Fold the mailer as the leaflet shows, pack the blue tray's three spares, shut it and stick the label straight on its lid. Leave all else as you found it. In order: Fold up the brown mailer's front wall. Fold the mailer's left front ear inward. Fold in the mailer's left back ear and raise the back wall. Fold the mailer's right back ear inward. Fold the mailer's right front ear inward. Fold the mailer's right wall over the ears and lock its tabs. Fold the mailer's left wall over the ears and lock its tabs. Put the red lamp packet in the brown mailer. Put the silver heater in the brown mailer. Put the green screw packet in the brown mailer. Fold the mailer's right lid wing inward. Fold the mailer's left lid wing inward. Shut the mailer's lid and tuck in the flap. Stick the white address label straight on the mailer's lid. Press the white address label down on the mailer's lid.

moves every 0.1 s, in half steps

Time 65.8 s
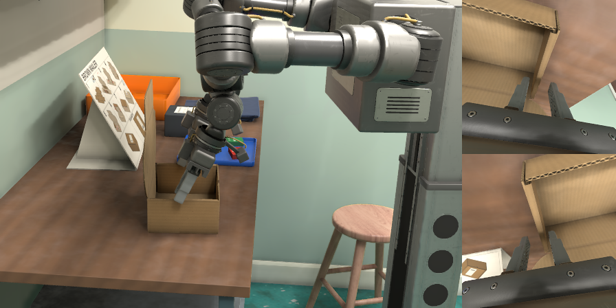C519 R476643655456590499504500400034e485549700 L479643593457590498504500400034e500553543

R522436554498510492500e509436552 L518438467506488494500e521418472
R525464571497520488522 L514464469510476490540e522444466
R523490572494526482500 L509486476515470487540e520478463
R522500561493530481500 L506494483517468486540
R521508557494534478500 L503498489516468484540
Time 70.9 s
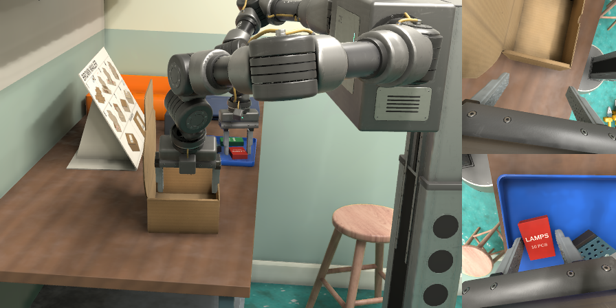C519 R512665730501600500402501483056e523564780 L484636581498590543600500504100e523555506

R502500499500500500500
R502500499499500498497
hold
R500500500500500500497
R500500500
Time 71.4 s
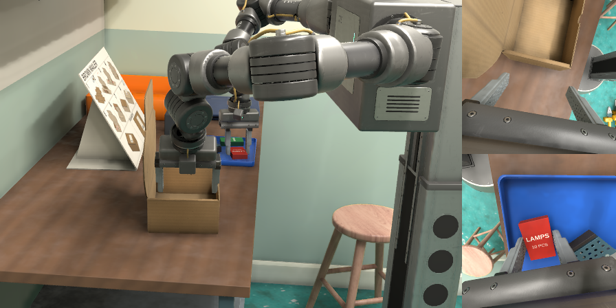C519 R512665730501600500402501483047e523564780 L484636581498590543600500504100e523555506

R500500500500500500497
hold
hold
hold
hold
R500482500
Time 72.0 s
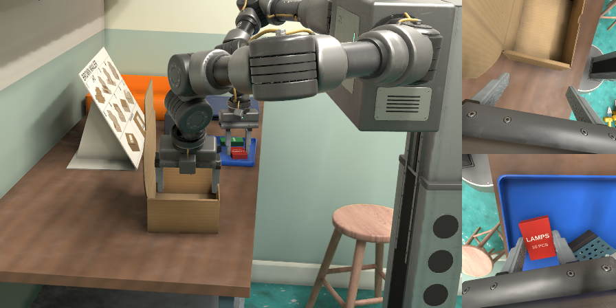C519 R512665730501600500402501483045e523564780 L484636581498590543600500504100e523555506

R499466498
R495448487
R490442471
R478446441500502500500
R466458413500504500500e416466424
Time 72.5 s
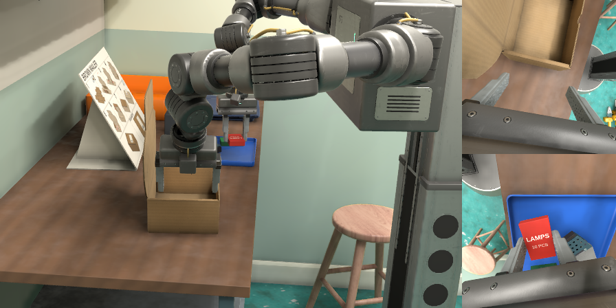C519 R509652722500600500401500484045e519557777 L484635582498591542600500504100e523555506

R460466398500504500500e407464408
R457468398500504500500e416466398
R459466397500506500500
R463470399
R462470397500504500500
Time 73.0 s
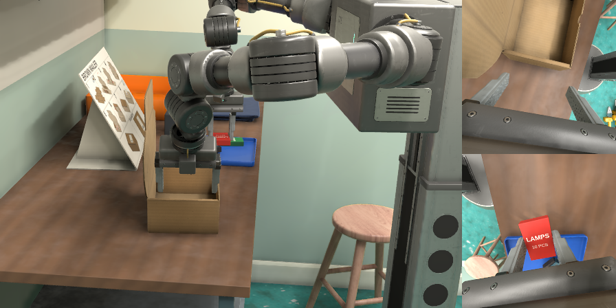C519 R499644696500600501401500487045e498549752 L484636581498590543600500504100e523555506

R462474395500504500500
R465480391500506500500
R468488389e463488396 L502500499
R474496390498504501500e471494394
R475500389498504501500e477500393
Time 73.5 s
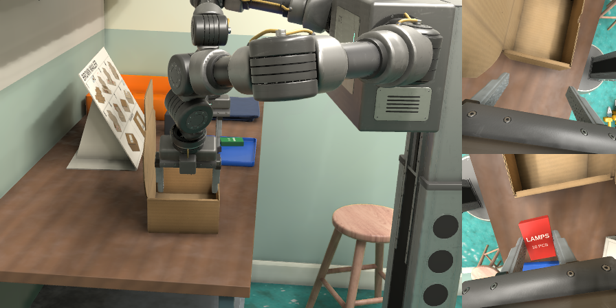C519 R490641668500600501400500492045e488546725 L484636581498590543600500504100e524555506

R477504388498506501500e483506394
R478506390500506500500
R478506390500506500500
R480506398
R483504419498504501500
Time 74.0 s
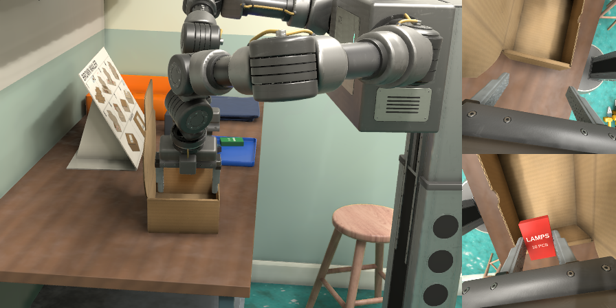C519 R485642641501600501400501496045e485548698 L484636581498590543600500504100e524555506

R491502448
R495500475
hold
hold
hold
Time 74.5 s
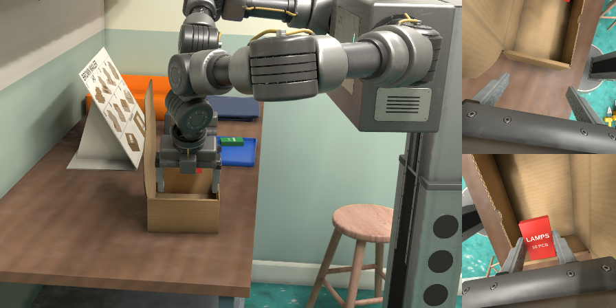C519 R484642636500600500400500497045e486549692 L484636581498590543600500504100e524555506

hold
hold
hold
R502500503
hold
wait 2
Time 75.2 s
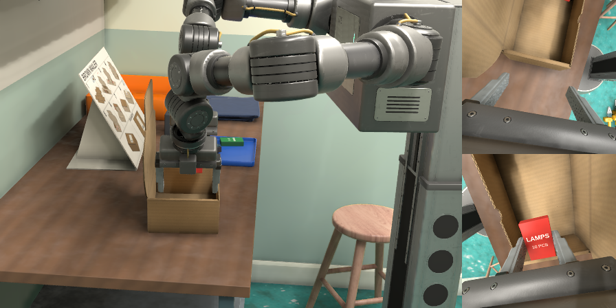C519 R484642636500600500400500497045e486550692 L484636581498590543600500504100e524555506

R497512499
R497528499
R499554498
R500570500e498544489 L498500501
R501574502
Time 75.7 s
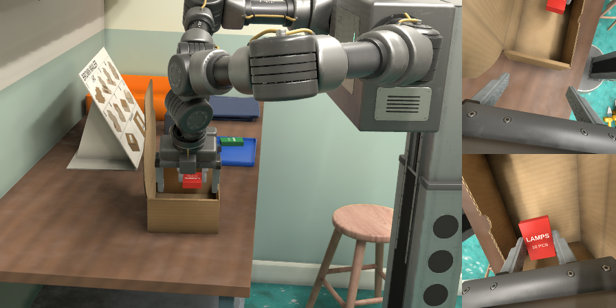C519 R483654636500600500400501497045e486556691 L484636581498590543600500504100e524555506

R500562500
R500546500
R500532500
R500522500
R500518500500500500509
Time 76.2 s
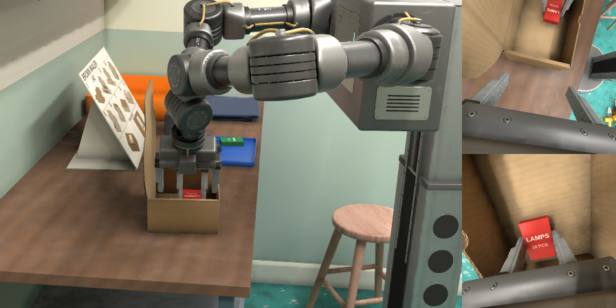C519 R483664636500600500400500497045e486564689 L484636581498590543600500504100e523555507

R500510500
hold
hold
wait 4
R500484500
R500464500
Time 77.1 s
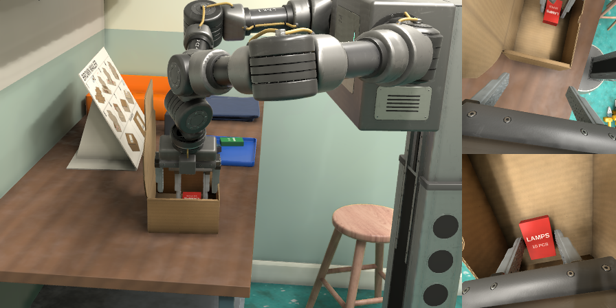C519 R483664636500600500400500497054e486565689 L484636581498590543600500504100e523555506

R500432500
R500408504
R501398518500496500500e500420528
R500410539500494500530
R500444572500488500500
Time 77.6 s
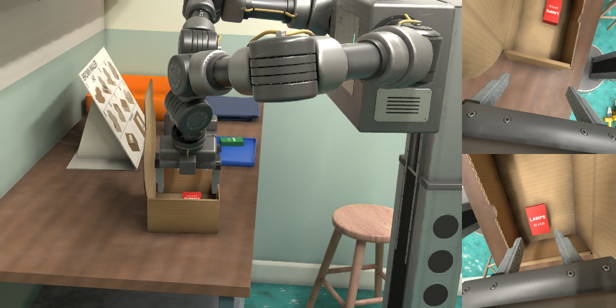C519 R483643640500600500400500495054e486549695 L484636581498590543600500504100e524556506

R500478599500484500500
R500498616500482500500
R498500617500482500500e509488608
R499498614502482499500e515486607
R501496613502480499500e523488607
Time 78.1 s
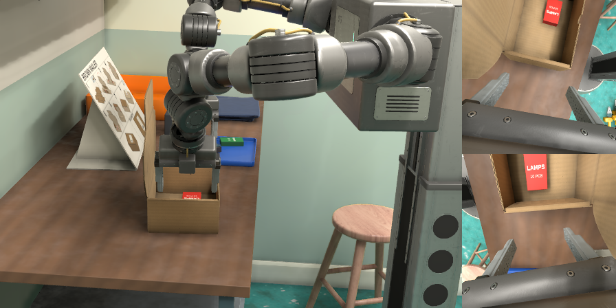C519 R483640667499600500402499480084e487545722 L484635582498590543600500504100e523555506

R501498613502480499500e529494606
R499498614500482500500e536494602 L502498499
R499504614500482500500
R500508616500482500500 L500500500
R500514616502482499500
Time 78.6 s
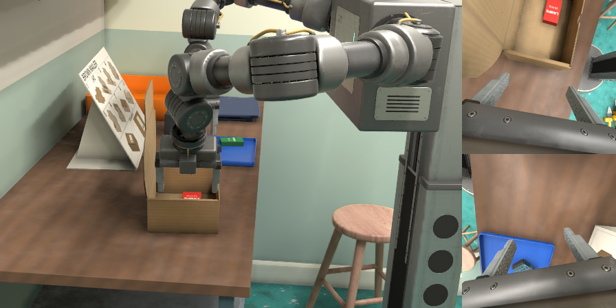C519 R483640696500600500407500464084e497545749 L484636581498590543600500504100e524555506

R499518614502482499500
R499520614500482500500e559510586
R499520614500482500500
R500518611501482502500
R500518611501482502500
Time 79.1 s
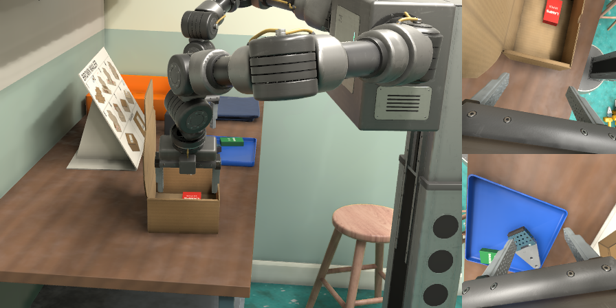C519 R483645725500600500414500449084e512548770 L484636581498590543600500504100e523555506

R499518609500482500500
R497518603500482500500
R499514582502486499500
R501508553503490501500e530516524
R501504525e517512513
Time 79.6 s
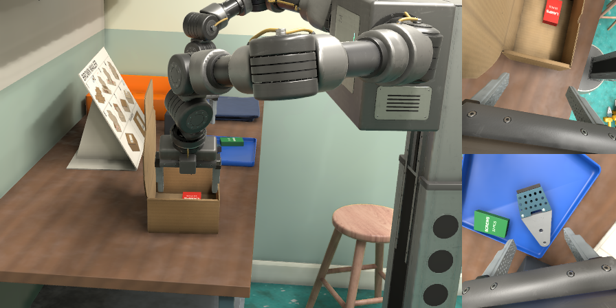C519 R483649747500600500421500438084e525552781 L484636581498590543600500504100e524555506

hold
R500498500500500500500 L500498500
hold
R500500500
R501506495500500500497
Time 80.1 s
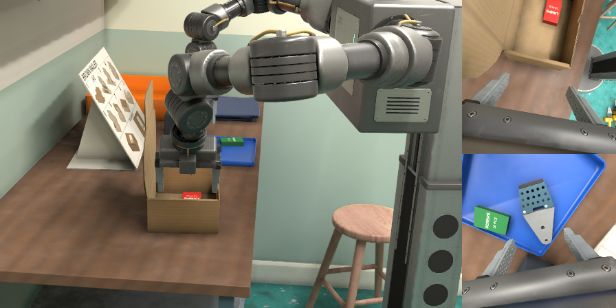C519 R483649748500600500422500438084e526553782 L484636581498590543600500504100e524555506

R505516485500498500500
R510530473500496500500
R516544463500496500500
R514550464500496500500
R509546479500496500500
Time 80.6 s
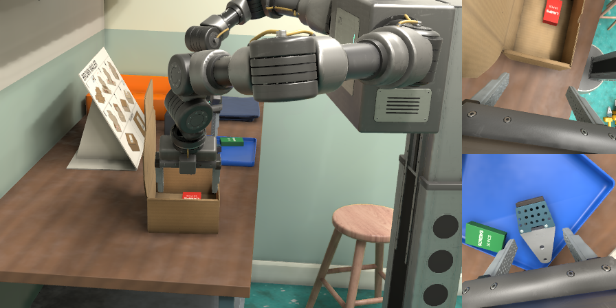C519 R486659741500600500424500435081e522557779 L484636581498590543600500504100e524555506

R503538494
R502534499500500500497
R502524499
hold
R500502500
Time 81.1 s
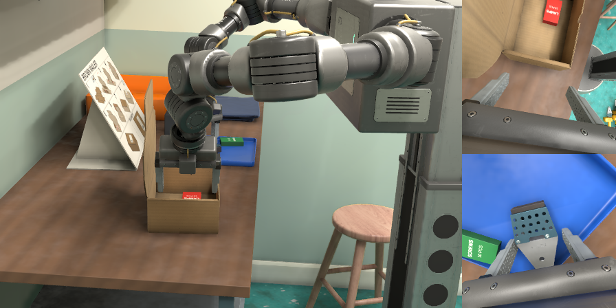C519 R486665741500600500424500435078e520561778 L484636581498590543600500504100e524555506

hold
R500500500500500500497
hold
R500500500500500500497
hold
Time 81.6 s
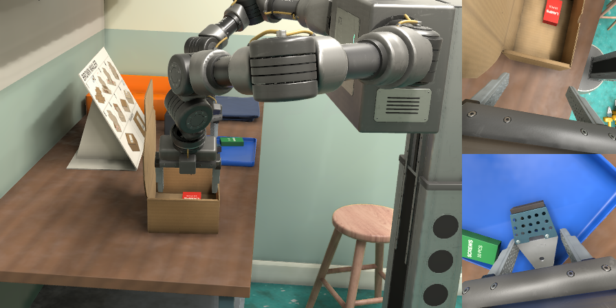C519 R486665741500600500424500435072e520561778 L484636581498590543600500504100e524555506

R501500502500500500497
hold
R500500500500500500497
hold
R499498498500500500497
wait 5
R501498497
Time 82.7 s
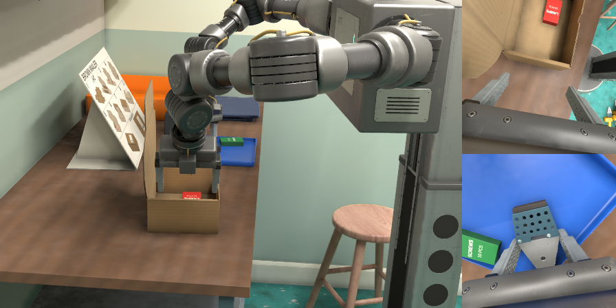C519 R486665741500600500424500435066e520561778 L484636581498590543600500504100e524555506

hold
hold
hold
R500480500
R501462497
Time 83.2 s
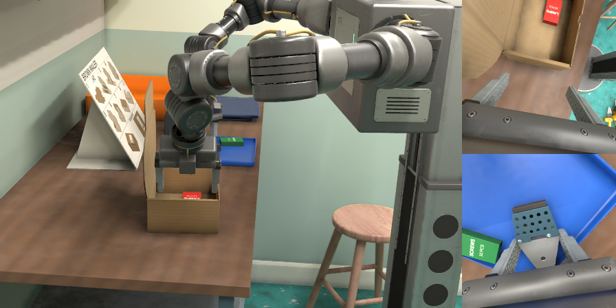C519 R486663741500600500424500435066e520561778 L484636581498590543600500504100e524555506

R500444484e501464502
R500438463
R497446430500498500500
R497462403500496500500
R494468386
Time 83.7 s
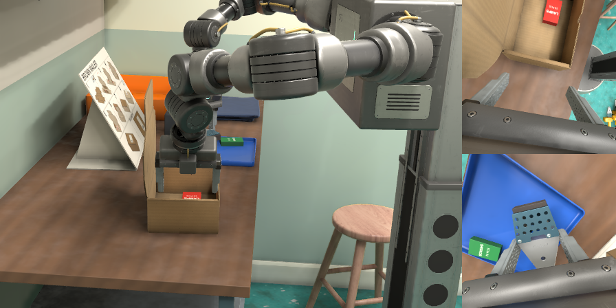C519 R485651726500600500425500434066e514554773 L484636581498590543600500504100e523555506

R495470383500496500500e432478422
R496470385e434478418
R495470387e439480411
R497470386499498498500e443480406
R497472386499496498500e448482403
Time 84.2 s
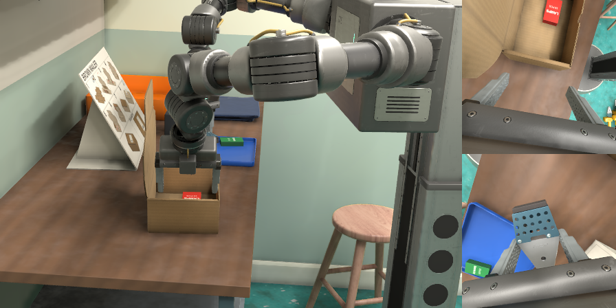C519 R484644697500600501426501432066e498549751 L484636581498590543600500504100e524555506

R494474386498496501500e456480403
R495480383498496501500
R495484380 L502500499
R495488383500496500500
R496496385
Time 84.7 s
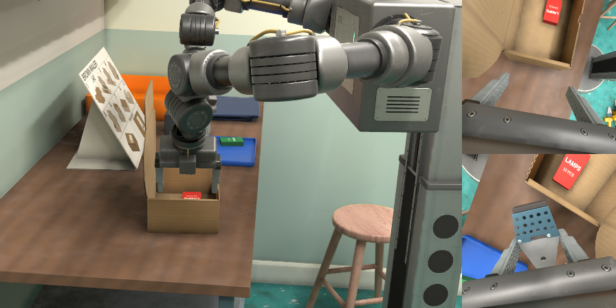C519 R482640667500600500429500430066e488546725 L484636581498590543600500504100e524555506

R496500385
R495502383500498500500e489506386
R497502386500496500500e498502388
R496502385498496501500e505504389
R496502385498496501500e511506392
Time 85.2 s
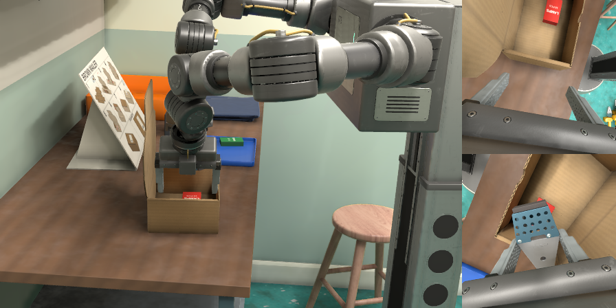C519 R481641637500600500430500428066e486548695 L484636581498590543600500504100e524555506

R495502387
R496502394500498500500
R497500414
R496500442498498501500
R499498475
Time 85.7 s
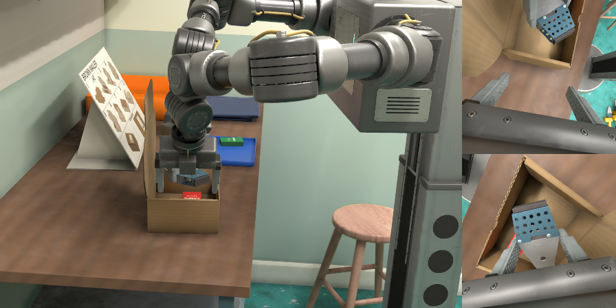C519 R480642615500600500432500427066e491551672 L484636581498590543600500504100e524555506

R500498496
hold
hold
L500500500
R501498497
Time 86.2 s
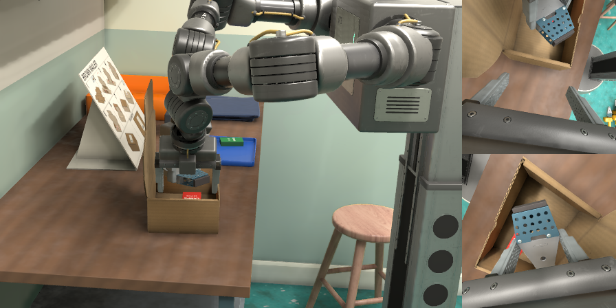C519 R480642615500600500432500427066e491551671 L484636581498590543600500504100e524555506

R500500500
R498508504500508500500
R495522507500514500500
R495548507500514500500
R498570504
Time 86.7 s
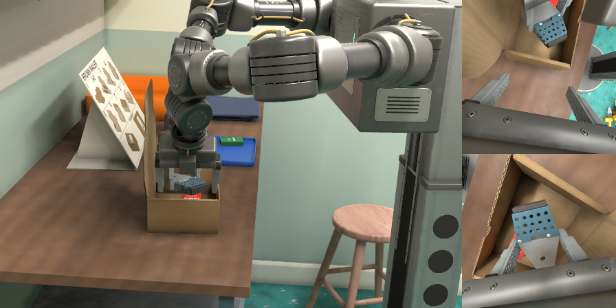C519 R479649616500600500426500432066e490555672 L484636581498590543600500504100e524555506

R501574502
R501564502
R500546500
R501532502
R500520500
